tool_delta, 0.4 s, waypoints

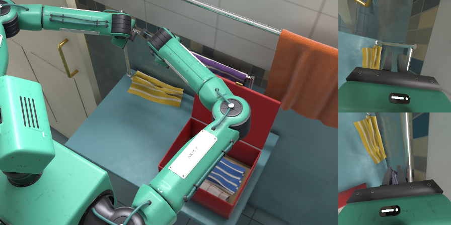R -3 1043 980, 16 86 48, 43 -50 75, 15. L -187 1047 1095, -5 81 58, 44 -50 74, 15. Base. Camera 1328, -1 82 57, 100 1 0

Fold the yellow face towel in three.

R501499494499500501505 L502499493501499500504 B500500500
